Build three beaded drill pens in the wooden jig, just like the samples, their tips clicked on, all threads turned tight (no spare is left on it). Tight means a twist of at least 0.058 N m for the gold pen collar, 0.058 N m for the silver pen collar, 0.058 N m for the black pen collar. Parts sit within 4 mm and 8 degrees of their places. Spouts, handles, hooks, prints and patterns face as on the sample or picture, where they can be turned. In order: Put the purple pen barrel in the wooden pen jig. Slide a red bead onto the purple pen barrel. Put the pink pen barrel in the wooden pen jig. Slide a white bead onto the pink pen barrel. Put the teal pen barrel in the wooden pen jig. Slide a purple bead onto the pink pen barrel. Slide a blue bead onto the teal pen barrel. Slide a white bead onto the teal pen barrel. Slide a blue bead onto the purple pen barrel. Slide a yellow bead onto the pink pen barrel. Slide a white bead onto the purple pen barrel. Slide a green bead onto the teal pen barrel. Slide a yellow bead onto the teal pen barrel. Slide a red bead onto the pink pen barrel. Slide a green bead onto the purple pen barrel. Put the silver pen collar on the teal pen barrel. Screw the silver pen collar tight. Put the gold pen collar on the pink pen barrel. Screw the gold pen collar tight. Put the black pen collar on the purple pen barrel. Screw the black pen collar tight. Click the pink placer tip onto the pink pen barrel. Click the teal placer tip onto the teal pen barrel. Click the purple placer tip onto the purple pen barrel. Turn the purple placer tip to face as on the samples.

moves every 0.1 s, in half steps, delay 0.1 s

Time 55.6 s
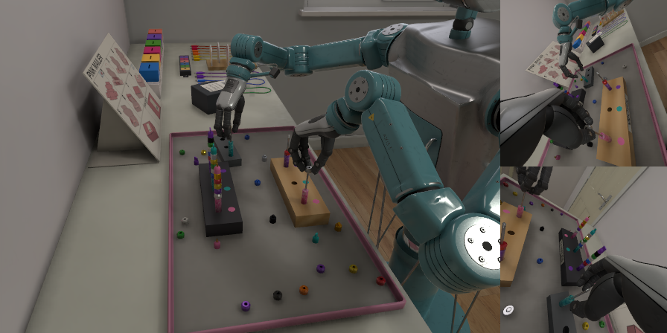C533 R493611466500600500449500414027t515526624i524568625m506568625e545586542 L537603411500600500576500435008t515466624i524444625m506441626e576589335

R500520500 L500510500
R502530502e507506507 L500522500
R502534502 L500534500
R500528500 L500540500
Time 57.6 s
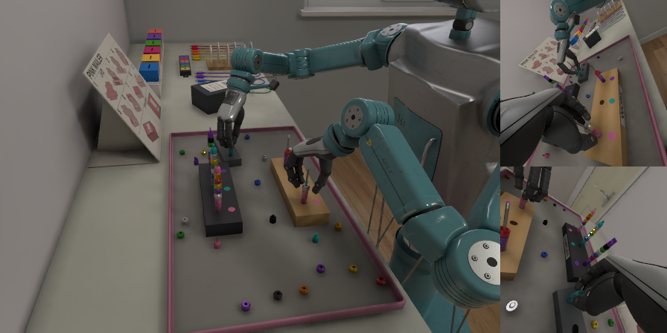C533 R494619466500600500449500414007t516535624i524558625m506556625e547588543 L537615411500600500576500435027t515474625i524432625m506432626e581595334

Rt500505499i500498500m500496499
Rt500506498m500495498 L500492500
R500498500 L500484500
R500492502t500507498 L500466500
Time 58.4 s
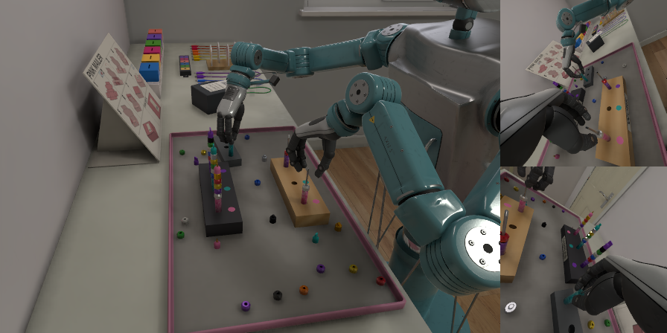C533 R493615466500600500449500414006t516535624i523557624m506556625e547587543 L537602411500600500577500436027t515474625i524432625m506432626e577590334

R502472498 L501444472500498500500
R512472490 L502480456500498500500
R524462478 L502516443500496500500
R541462461 L504544432
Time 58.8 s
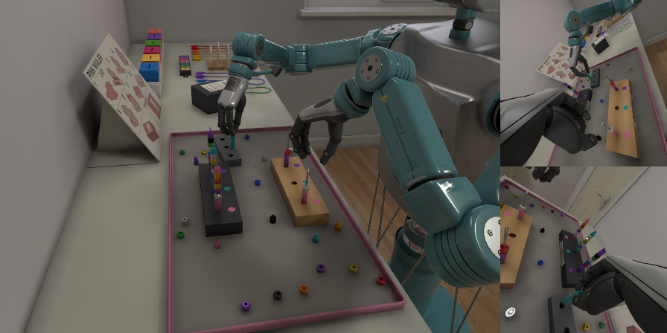C533 R496608464500600499449500414006t516535624i523557624m506555626e545584542 L538594402500600500578500438027t515474625i524432625m506432626e579584329

R558468445 L503558423500496500500e589514442
R570478435 L504564419
R576488434t499509497i500497499m500495497 L504566419500496500500
R577496432t499510497m500494497 L506568420500496500500
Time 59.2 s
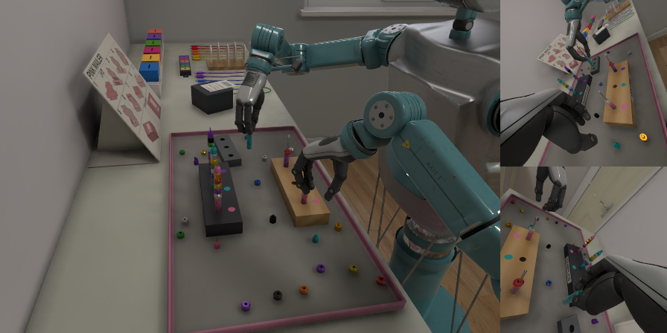C533 R508603453500600500449500414006t516535624i523557624m506555626e542583538 L538605388500600501579500439027t515474625i524432625m506432626e594586321

R577500430 L506568422498496500500
R577504430i499497499 L504562432
R574510434 L502552443500498500500
R565518444 L501538462
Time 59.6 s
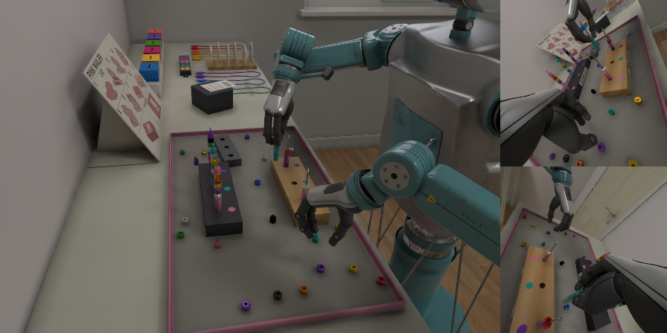C533 R524603439500600500449500414005t516536624i524557624m507555625e538585528 L539618373500600500581500441027t515474625i524432625m506432626e612584314

R551524454 L502526478500498500500
R531526471t498509497 L501514492
R517522485t498506498i500498500m499495498 L500508498
R505514495 L498502500
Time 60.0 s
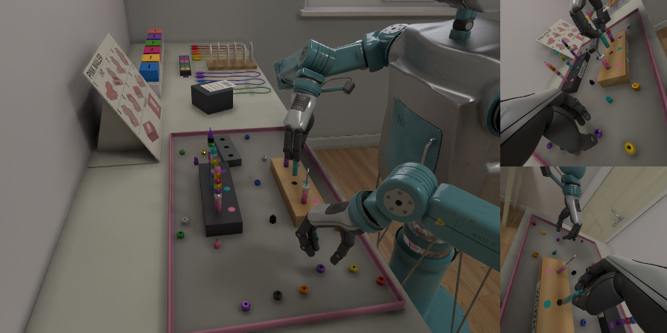C533 R533608431500600500449500414006t516536624i523557625m506556626e537589519 L540623369500600500581500442027t515474625i524432625m506432626e617583312

hold
R500502500
hold
hold
hold
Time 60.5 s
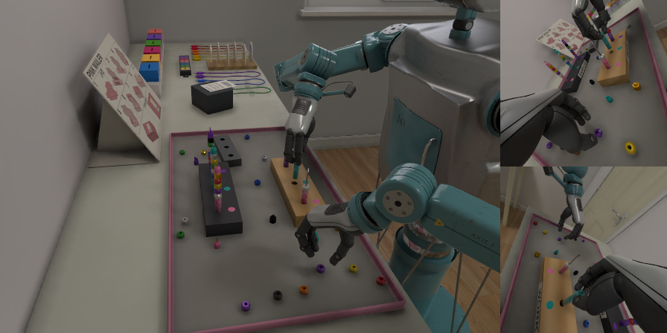C533 R534609430500600500449500414006t515536624i524557625m506556626e537589519 L539623369500600500581500442027t515474625i524432625m506432626e617583312

R500504500
R498508498
R499510496
R499510496
R500512498
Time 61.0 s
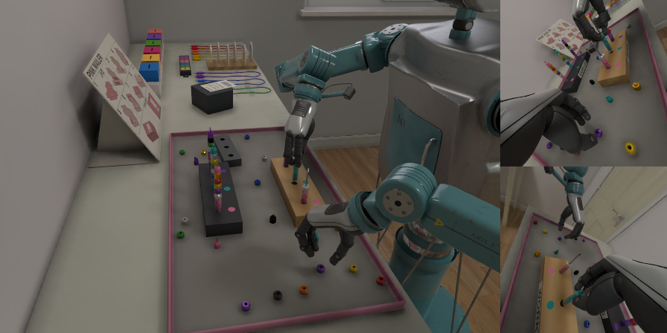C533 R533610430500600500449500414006t515536624i524557625m506556626e538590518 L539623369500600500581500442027t515474625i524432625m506432626e617583312

R500512500e501500506
R500512502
R500510500
R500512500
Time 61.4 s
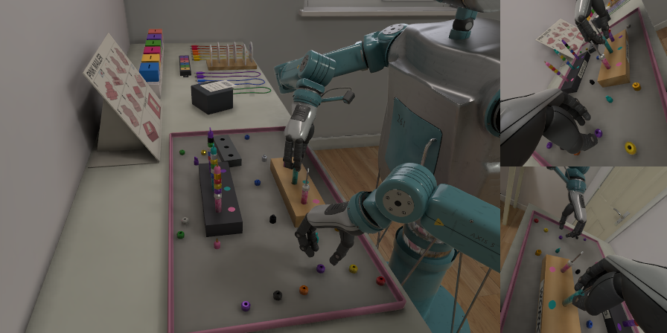C533 R533613430500600500449500414006t515536624i524557625m506556626e538591519 L539623369500600500581500442027t515474625i524432625m506432626e617583312

R500510500
hold
R500502500
hold
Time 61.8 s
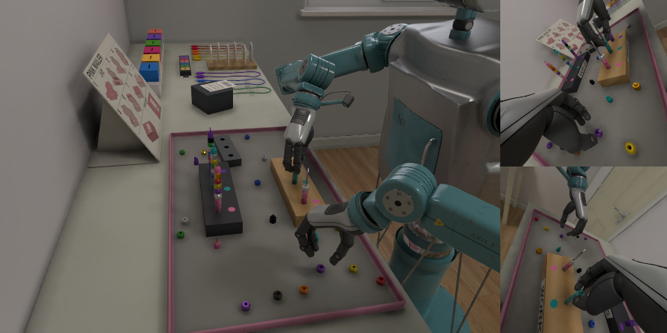C533 R533615430500600500449500414006t515536624i524557625m506556626e538592519 L539623369500600500581500442027t515474625i524432625m506432626e617583312

hold
R500508502 L502512500
R500514502 L504524501
R502518502 L502534500
R500516502t499505499m500497498 L500534500
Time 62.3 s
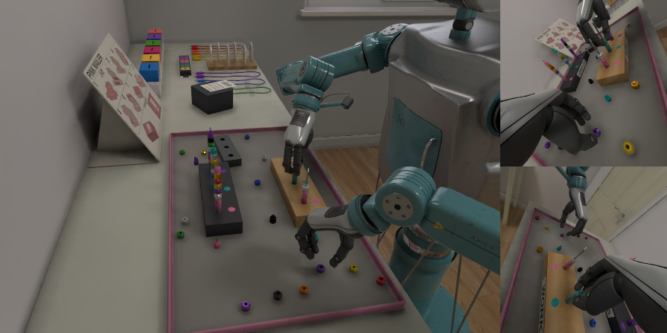C533 R533616430500600500449500414006t515536624i524557625m506556626e539593520 L540626369500600500581500442027t515474625i524432625m506432626e617583313

R500510502t500502500i500499500m500499500 L500528500
Rt500499500i500501500m500501500 L500518500
Ri500502500m500501500 L500508500
Rt500498500i500503500m500502500
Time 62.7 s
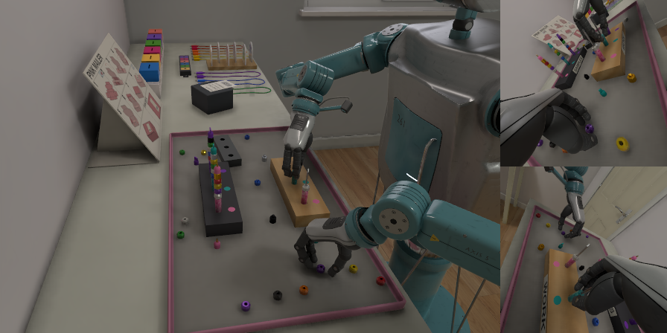C533 R533619430500600500449500414008t515534625i524557625m506557626e540594521 L540632369500600500581500442027t515474625i524432625m506432626e618585313

Rt500498500i500503500m500502500
Rt500495500i500506500m500507500 Lt500493500i500505500m500506499
Rt500493500i500507500m500510499
Ri500506500 Lt500494500i500505500m500506500
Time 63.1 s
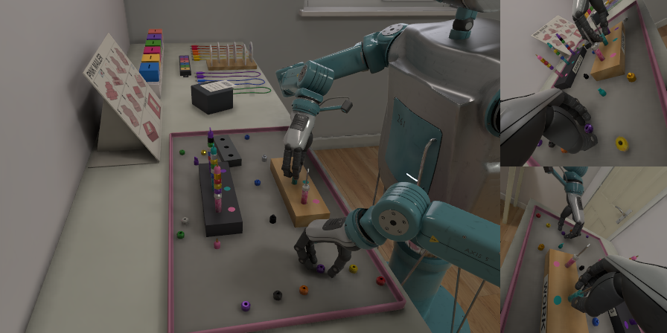C533 R533619430500600500449500414017t515530624i524563625m506562626e540594521 L540632369500600500581500442021t515471625i524435625m506435625e618585313

Lt500495500i500505500m500505500
Lt500495500i500505500m500505500
Li500505500m500505500
Lt500498499i500501500m500501500
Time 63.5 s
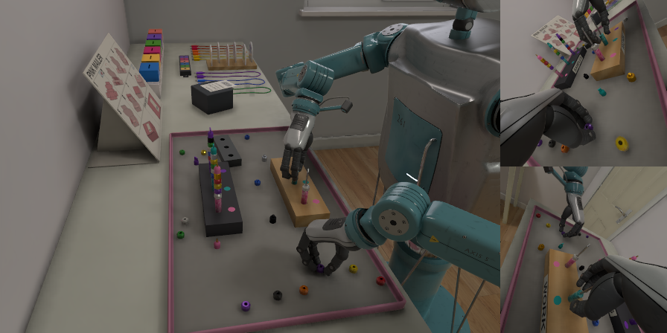C533 R533619430500600500449500414026t515526624i524567625m506568625e540594521 L540632369500600500581500442011t515466625i524440626m506440626e618585313

Lt501493497i499502499m500502498
Lt501488496i499503498m500504497
Lt501488496i499505498m499505497
R500494500 Lm499506498
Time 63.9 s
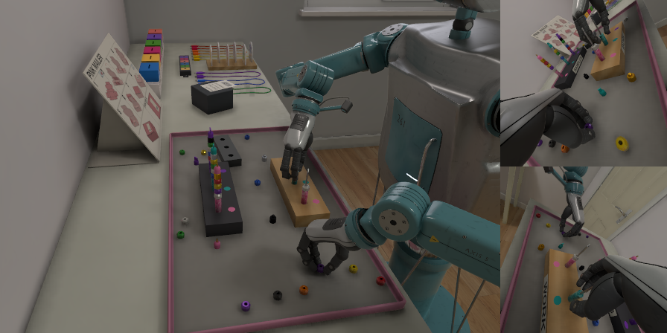C533 R533619430500600500449500414027t515526624i524567625m506568625e540594521 L540632369500600500581500442008t516464624i524441625m507441625e618585313

R500484500
R500466500 Lt500492498m500505499
R500444500500502500500 Lt500494498i499504499m500504498
R498426502500504500500
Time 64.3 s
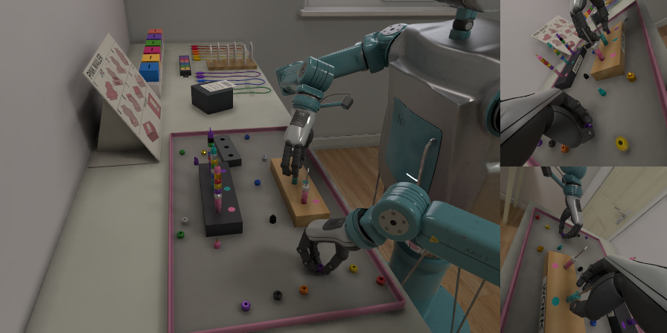C533 R533615430500600500449500414027t515526624i524567625m506568625e539592520 L540632369500600500581500442007t515463624i524441625m506441625e618585313

R493420503500504500500 Lt500493498m500503498
R485434505500504500500 L500496502
R474462510 L499488504
R463500516500502500500 L500474512
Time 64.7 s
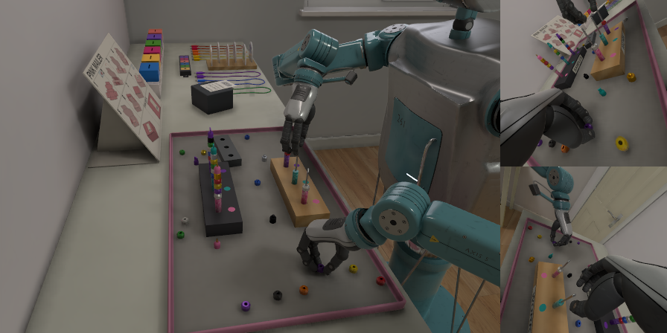C533 R531599431500600499447499415027t515526624i524567625m506568625e535583518 L540631369500600500581500442008t515464624i523441625m506441625e618585313

R454536520500504500500 L498460524500502500500
R447566523500504500500 L497448540
R441580526500506500500 L494440556500504500500
R443582525 L495434566500504500500
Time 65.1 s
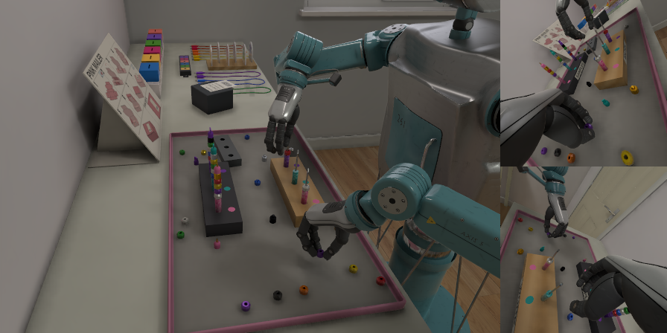C533 R521608435500600500445500417027t515526624i524567625m506568625e538589524 L539622375500600500581500441008t515464624i523441625m506441625e611587315

R452574520500504500500 L494432572500506500500
R465556514 L493432574
R478538508500502502500 L493434576500504500500
R491520505 L493438578500506500500
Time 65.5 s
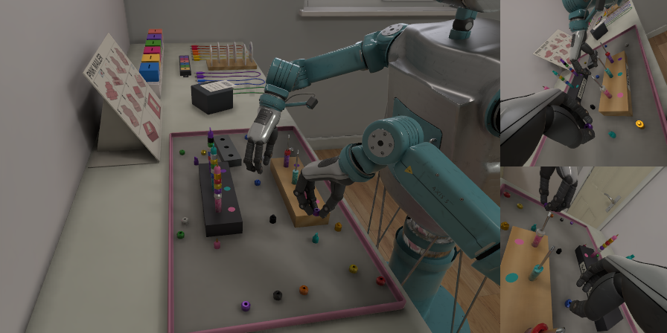C533 R513621439501600500442500418027t515526624i524567625m506568625e541593527 L538610388500600500579500439008t515464624i523441625m506441625e598589320

R498510502 L495444576
L494456570502504500500
L496472560502504500500
L497488542
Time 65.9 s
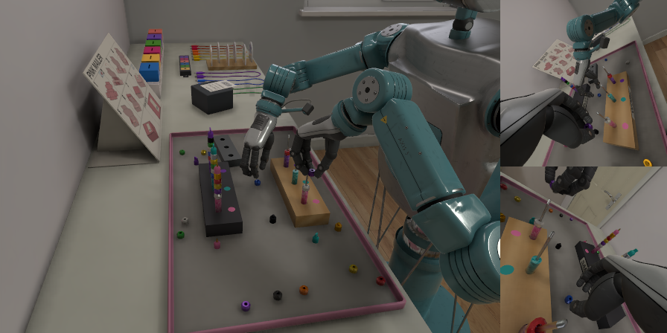C533 R511623440500600500442500418027t515526624i524567625m506568625e542594528 L537598404500600500577500436008t515464624i523441625m506441625e580587330

L498504522
L498510510
L499508504
hold
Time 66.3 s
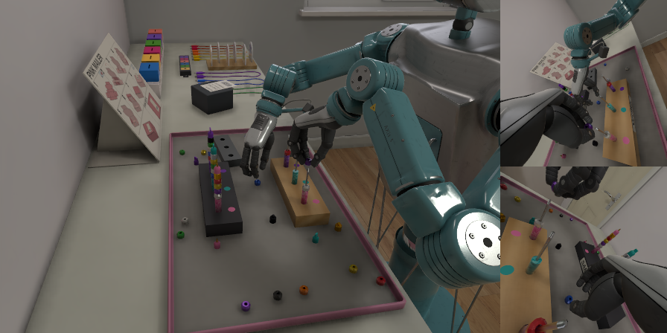C533 R511623440500600500442499418027t515526624i524567625m506568625e542594528 L536598410500600501576500435008t515464624i523441625m506441625e575587335

hold
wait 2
L502502502
L503506505
L505508505
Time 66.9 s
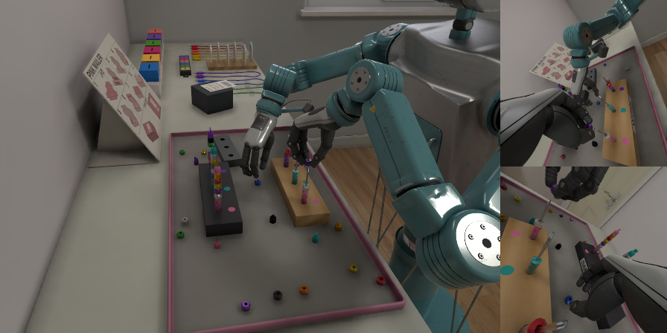C533 R511623440500600499442499418027t515526624i524567625m506568625e542594528 L536598410500600501576501435008t515464624i523441625m506441625e575588335

L504510503
L502510500
L502512500
L500512500
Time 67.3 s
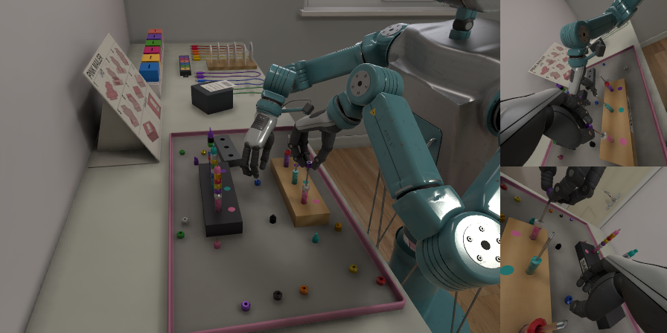C533 R511623440500600499442499418027t515526624i524567625m506568625e542594528 L537600411500600501576501435008t515464624i523441625m506441625e576589335

L500512500
L500510500t499493498m500503499
L500508500
hold
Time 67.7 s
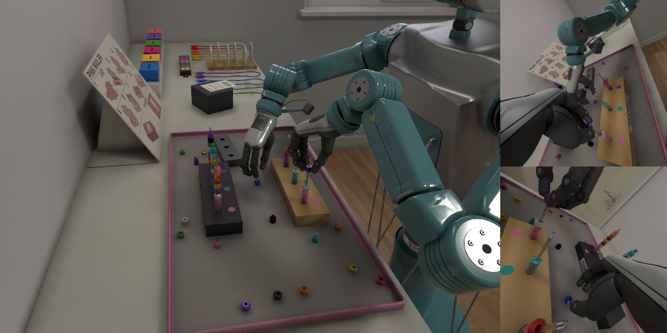C533 R511623440500600499442499418027t515526624i524567625m506568625e542594528 L537603411500600501576501435008t515464624i523441625m506441625e577590335

hold
hold
R500512500e502498502 L500506500
R502524500 L500516500
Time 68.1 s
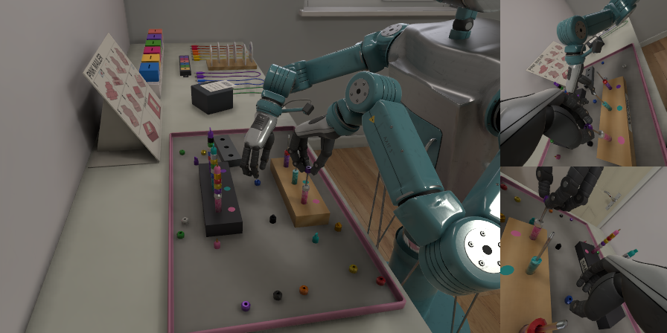C533 R511624440500600499442499418027t515526624i524567625m506568625e542594528 L537603411500600501576501435008t514464624i523441625m506441625e577590335

R502534500 L502530500
R502536500 L502538500
R500528500 L502532502t501492498m500504499
R500518500 L500522502
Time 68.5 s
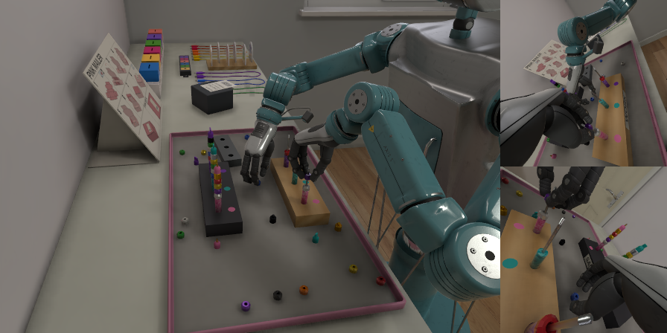C533 R512630440500600500442499418027t515526624i524567625m506568625e544596529 L537608411500600501576500435008t514464624i523441625m506441625e579593334

Lt501491497i499505498m500505498
L500504498
hold
Rt500506500i500496500m500496500 L500500500t500496499i500502499m500502499
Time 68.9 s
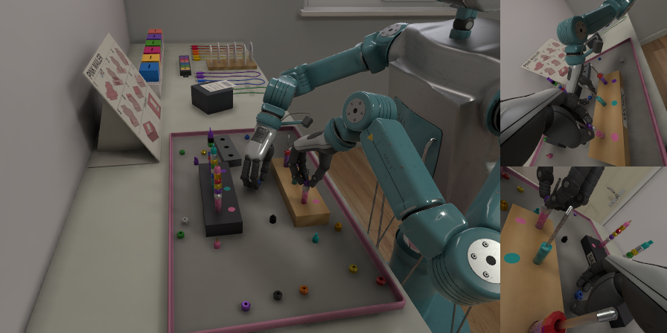C533 R512632440500600499442499418027t515526624i524567625m506568625e544597529 L537611411500600501576501435008t514464624i523442625m506441625e581594334

Lt500500501i500500501m500500501
Rt500506500m500496500 Lt500501500i500499500m500499500
Rt500505500i500496500m500496500 Lt500501500i500498500m500498500
Rt500504500m500496500 Lt500502499i500497499m500498499
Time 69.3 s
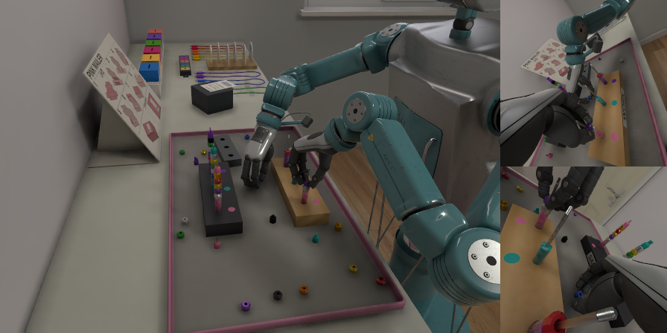C533 R512632440500600499442499418017t515532624i524564625m506564625e544597529 L537611411500600501576501435010t514465625i524441626m506440626e581594334

Rt500504500i500496500m500496500 Lt500502500i500497500m500497500
Rt500504500i500496500m500495500 Lt501508500i500492500m500493500
Rt500500499i500496500m500501500 Li500494500m500494500
Rt500504499i499500500m500499499 Li500496500
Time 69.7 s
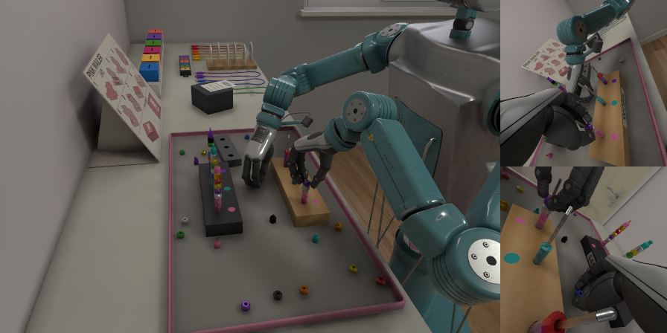C533 R512632440500600499442499418010t515535625i524559625m506560626e544597529 L537611411500600501576501435021t514471624i524434625m506434625e581594334

Rt501509497i499499499m500497498 Lm500499500
Rt501510497i499498499m500495498
hold
Rt500507498i500496499
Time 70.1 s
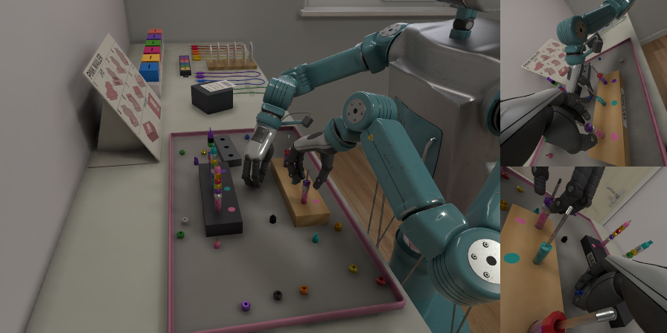C533 R512632440500600499442499418009t515536624i524560625m506561625e544597529 L537611411500600501576501435027t515474624i524432625m506432625e581594334

hold
L500496500
L500486500
L498468500
